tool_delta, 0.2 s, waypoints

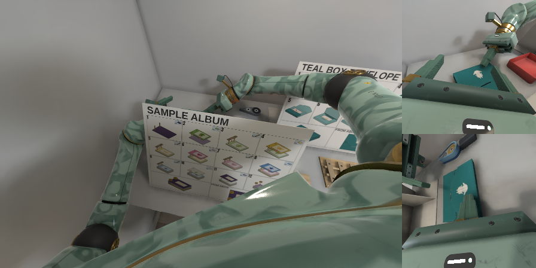R 22 510 437, -78 61 -14, 12 36 93, 0. L -83 446 405, 62 21 76, 74 17 -65, 110. Base. Camera 544, 0 85 53, 100 0 0

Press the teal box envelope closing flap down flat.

R497500502500499500500 L500500501 B500500500
